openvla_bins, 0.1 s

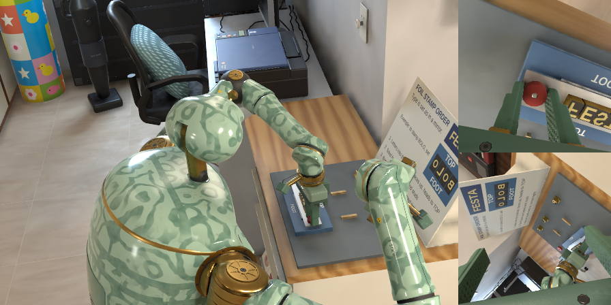R 337 86 1234, 36 15 92, -48 87 5, 110. L 221 172 1618, 10 84 54, -24 -51 83, 26. Camera 1096, -10 -83 -54

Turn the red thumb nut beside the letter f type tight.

128 128 128 128 128 128 255 128 128 128 128 128 128 0
